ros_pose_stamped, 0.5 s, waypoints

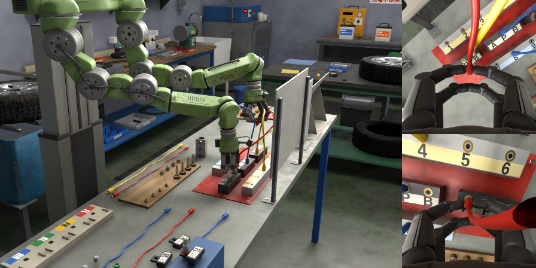R 601 83 44, 10 2 -99, 22 -98 0, 9, tips 17 -13 131, 18 12 130, -18 6 130, -18 -4 130. L 595 358 160, 16 -12 -98, -60 -80 0, 9, tips 18 13 130, 18 -12 131, -18 -5 129, -18 5 130. Base. Camera 1165 -1274 720, -43 84 -34, 89 46 1
right_pose: {position: {x: 0.6013, y: 0.0833, z: 0.0439}, orientation: {x: -0.993, y: -0.110, z: -0.050, w: 0.004}}
right_gripper: {position: 0.0090}
right_thumb: {thumb_x: 0.0175, thumb_y: -0.0125, thumb_z: 0.1307}
right_index: {index_x: 0.0184, index_y: 0.0124, index_z: 0.1305}
right_middle: {middle_x: -0.0184, middle_y: 0.0057, middle_z: 0.1301}
right_ring: {ring_x: -0.0184, ring_y: -0.0040, ring_z: 0.1304}
left_pose: {position: {x: 0.5953, y: 0.3581, z: 0.1598}, orientation: {x: 0.944, y: -0.315, z: 0.097, w: 0.031}}
left_gripper: {position: 0.0092}
left_thumb: {thumb_x: 0.0184, thumb_y: 0.0132, thumb_z: 0.1303}
left_index: {index_x: 0.0184, index_y: -0.0120, index_z: 0.1308}
left_middle: {middle_x: -0.0184, middle_y: -0.0052, middle_z: 0.1294}
left_ring: {ring_x: -0.0184, ring_y: 0.0051, ring_z: 0.1297}
base: {forward: 0.0000, left: 0.0000, turn_left: 0.000}

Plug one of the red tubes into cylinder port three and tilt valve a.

right_pose: {position: {x: 0.5967, y: 0.0823, z: 0.0318}, orientation: {x: -0.993, y: -0.110, z: -0.048, w: 0.004}}
right_gripper: {position: 0.0000}
right_thumb: {thumb_x: 0.0188, thumb_y: 0.0066, thumb_z: 0.1165}
right_index: {index_x: 0.0194, index_y: -0.0166, index_z: 0.1065}
right_middle: {middle_x: -0.0184, middle_y: -0.0223, middle_z: 0.1062}
right_ring: {ring_x: -0.0184, ring_y: 0.0239, ring_z: 0.1055}
left_pose: {position: {x: 0.5945, y: 0.3579, z: 0.1604}, orientation: {x: 0.942, y: -0.319, z: 0.095, w: 0.035}}
left_gripper: {position: 0.0000}
left_thumb: {thumb_x: 0.0184, thumb_y: 0.0042, thumb_z: 0.1252}
left_index: {index_x: 0.0174, index_y: 0.0030, index_z: 0.1209}
left_middle: {middle_x: -0.0184, middle_y: 0.0073, middle_z: 0.1208}
left_ring: {ring_x: -0.0184, ring_y: -0.0075, ring_z: 0.1211}
base: {forward: 0.0001, left: 0.0006, turn_left: 0.000}
